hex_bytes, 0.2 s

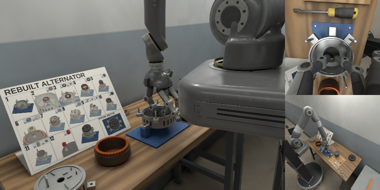R 43 348 829, 0 100 0, 72 0 -69, 9, tips 0 -17 175, 30 120 161, 0 15 178, -30 120 161. Base. Camera 433, -2 31 95, 100 7 0

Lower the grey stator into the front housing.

8008027E8800800800EAA800800800800809806800800800800800800800800800
